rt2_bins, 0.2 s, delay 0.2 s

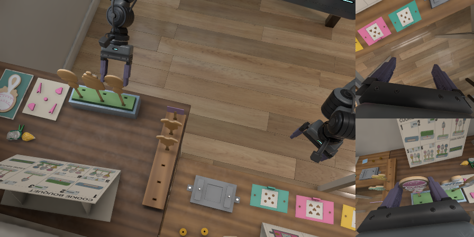R 375 -517 270, 75 11 -65, 15 -99 0, 67. L 361 156 222, 3 -10 -99, -47 -88 7, 94. Base. Camera 767 -154 1194, -34 -12 -93, -34 94 1

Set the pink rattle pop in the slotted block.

0 128 128 122 128 128 128 93 128 128 128 128 128 128 0 128 128 128
